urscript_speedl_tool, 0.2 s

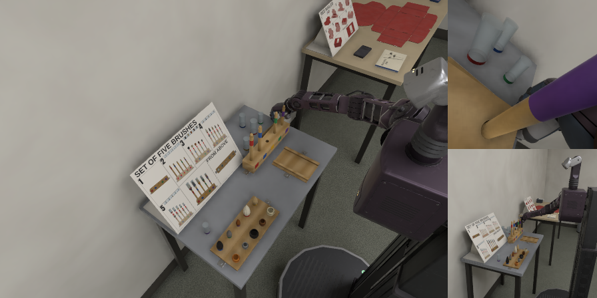R 185 1043 1011, 0 100 0, -73 0 69, 23, tips 13 22 105, 20 57 105, 6 57 105, -9 34 55, -18 33 49. Base. Camera 1058, -5 77 63, 100 7 0

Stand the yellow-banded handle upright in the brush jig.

speedl(in_tool([0.000, 0.000, 0.000, 0.00, 0.00, 0.00]), a=5)
rq_move(201)
set_thumb([0.000, 0.029, 0.000])
set_index([0.000, -0.029, 0.000])
set_middle([0.000, -0.025, 0.000])
set_ring([0.000, 0.000, 0.000])
set_little([0.000, 0.000, 0.000])
set_base([0.000, 0.000, 0.00])
